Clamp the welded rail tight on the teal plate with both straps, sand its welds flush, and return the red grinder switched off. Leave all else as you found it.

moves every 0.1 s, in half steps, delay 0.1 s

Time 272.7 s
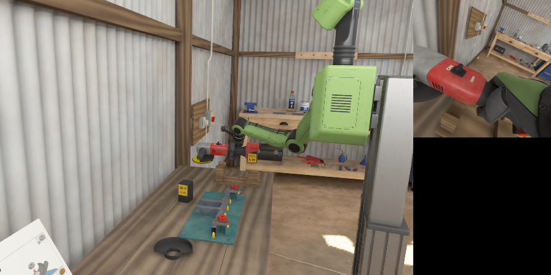C512 R539616674480598502523503597003t515537622i521560623m505550623r488558620e607577610

R496518492e496534502
R495516493e496534502
R495512493e495534503
R498504493e495532506
Re496520502
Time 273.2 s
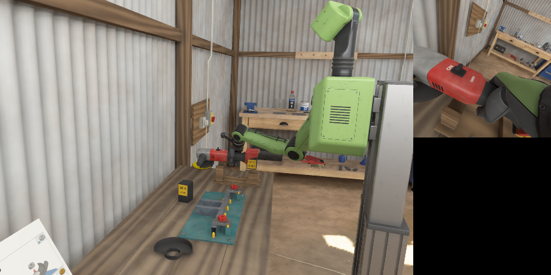C512 R539623674480598502523503597003t515537622i521560623m505550623r488558620e607585610

hold
R495484493e496502499
Re494512501
R496492492502500504500e493524502
R498486496
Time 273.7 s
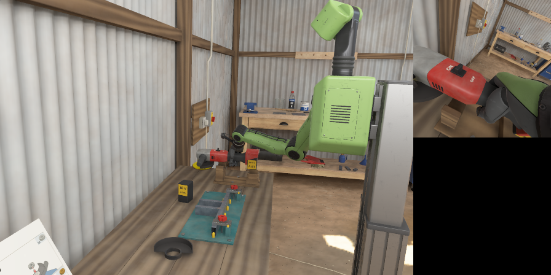C512 R539624674479598502523503597003t514537622i521560623m505550623r488558620e607585610

R498484496501500506500
hold
hold
hold
hold
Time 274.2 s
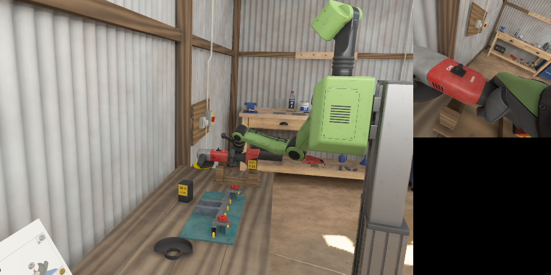C512 R539624674479598502523503597003t514537622i521560623m505550623r488558620e608585610

hold
hold
hold
hold
hold
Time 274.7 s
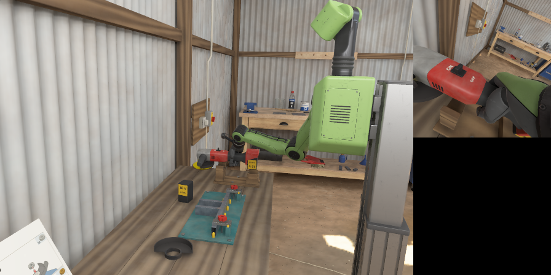C512 R539624674479598502523503597003t514537622i521560623m505550623r488558620e608585610

hold
hold
hold
hold
hold
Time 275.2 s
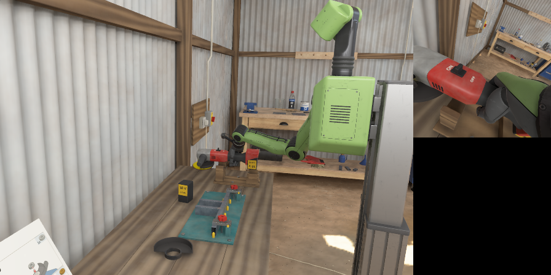C512 R539624674479598502523503597003t514537622i521560623m505550623r488558620e608585610

hold
hold
hold
hold
hold
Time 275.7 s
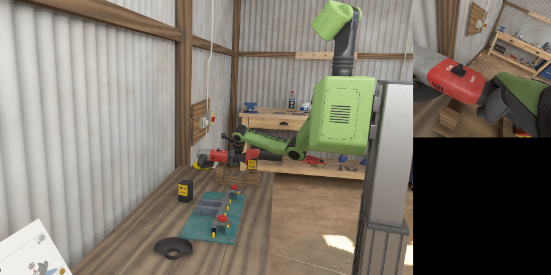C512 R539624674479598502523503597003t514537622i521560623m505550623r488558620e608585610

hold
hold
hold
hold
hold
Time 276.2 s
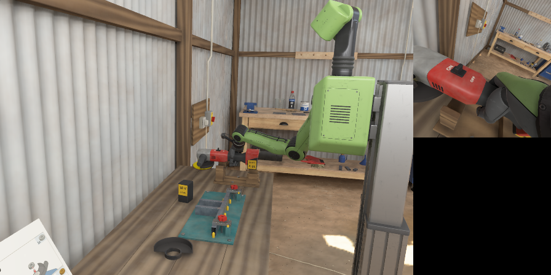C512 R539624674479598502523503597003t514537622i521560623m505550623r488558620e608585610

hold
hold
hold
hold
hold
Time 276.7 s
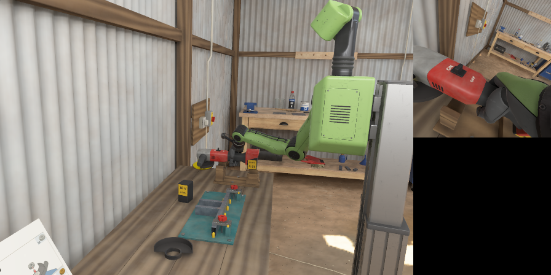C512 R539624674479598502523503597003t514537622i521560623m505550623r488558620e608585610

R497494490499500504500
R498502486496502505500
R499506482495504503500
R499502482
R497496485
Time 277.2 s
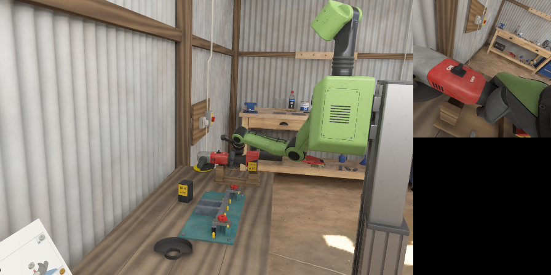C512 R540627672480598500525505597003t514537622i521560623m505550623r488558620e608586609

hold
R495486493501500506500
hold
hold
hold
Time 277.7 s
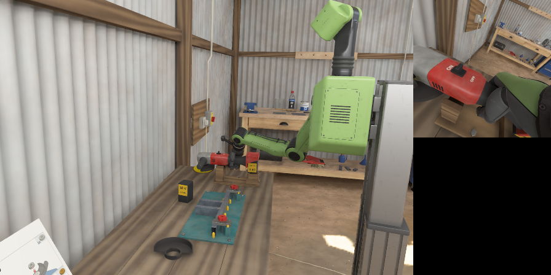C512 R540628672480598499525506597003t514537622i521560623m505550623r488558620e608586609

hold
hold
hold
hold
hold
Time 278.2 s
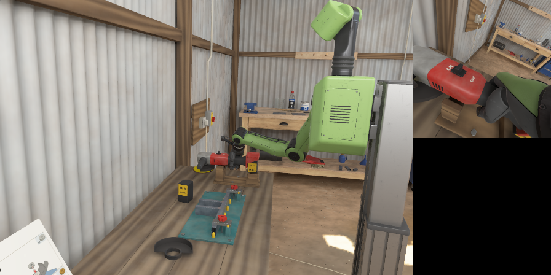C512 R540628672480598499525506597003t514537622i521560623m505550623r488558620e608586609

hold
hold
hold
hold
hold
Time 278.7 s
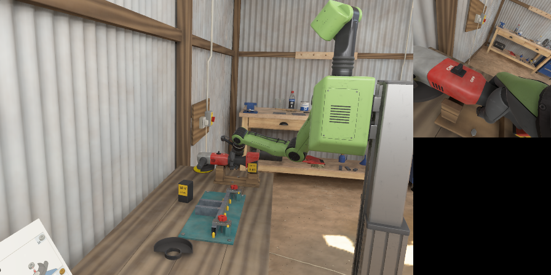C512 R540628672480598499525506597003t514537622i521560623m505550623r488558620e608586609

hold
hold
hold
hold
hold
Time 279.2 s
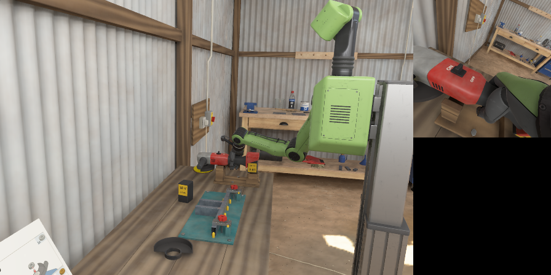C512 R540628672480598499525506597003t514537622i521560623m505550623r488558620e608586609

hold
hold
hold
hold
hold
